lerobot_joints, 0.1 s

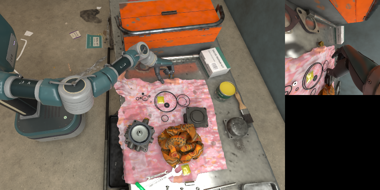R joints 87 19 -106 65 43 -56 24, 753 -101 96, 27 -58 -77, 86 50 -8, 26, tips 15 18 124, 15 76 126, 7 43 74, -10 41 65, -21 39 59. Torso joints 358. Camera 553 -514 862, 8 40 -91, 99 -15 2
{"j1.pos": 86.7, "j2.pos": 18.8, "j3.pos": -105.5, "j4.pos": 65.2, "j5.pos": 42.9, "j6.pos": -56.3, "j7.pos": 24.4, "grip.pos": 27, "thumb_x.pos": 14.5, "thumb_y.pos": 18.2, "thumb_z.pos": 124.0, "index_x.pos": 15.2, "index_y.pos": 75.9, "index_z.pos": 125.7, "middle_x.pos": 6.6, "middle_y.pos": 43.1, "middle_z.pos": 74.1, "ring_x.pos": -10.1, "ring_y.pos": 40.7, "ring_z.pos": 65.5, "little_x.pos": -21.3, "little_y.pos": 39.3, "little_z.pos": 59.5, "t1.pos": 357.6}

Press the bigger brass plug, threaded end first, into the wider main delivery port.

{"j1.pos": 85.5, "j2.pos": 18.8, "j3.pos": -103.4, "j4.pos": 61.5, "j5.pos": 48.9, "j6.pos": -46.2, "j7.pos": 13.7, "grip.pos": 27, "thumb_x.pos": 14.7, "thumb_y.pos": 18.3, "thumb_z.pos": 124.0, "index_x.pos": 15.2, "index_y.pos": 75.8, "index_z.pos": 125.7, "middle_x.pos": 6.7, "middle_y.pos": 43.1, "middle_z.pos": 74.2, "ring_x.pos": -10.1, "ring_y.pos": 40.6, "ring_z.pos": 65.1, "little_x.pos": -21.0, "little_y.pos": 39.3, "little_z.pos": 59.4, "t1.pos": 357.5}
